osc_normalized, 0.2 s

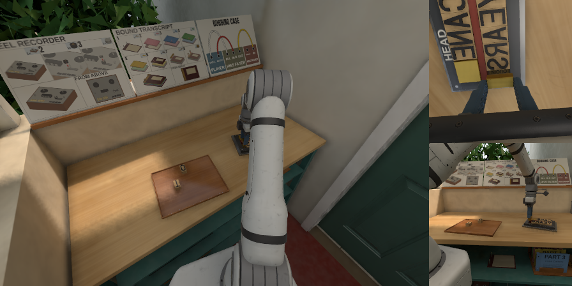R 615 -255 72, 0 0 -100, -99 13 0, 41. Base. Camera 2 123 695, 69 -24 -68, -33 -94 0

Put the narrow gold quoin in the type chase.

[0.003, 0.004, -0.028, 0.000, 0.000, 0.000, 0.38, 0.000, 0.000, 0.000]
